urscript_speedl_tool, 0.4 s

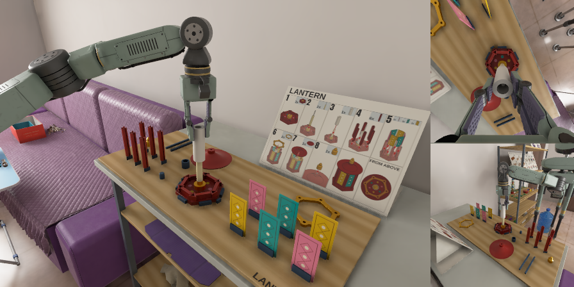R -45 271 646, -1 100 0, -97 -1 -26, 31. Base. Camera 480, 0 43 90, 100 0 0

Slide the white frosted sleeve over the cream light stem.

speedl(in_tool([-0.002, -0.002, 0.144, 0.00, 0.00, 0.00]), a=5)
rq_move(198)
set_base([0.000, 0.000, 0.000])
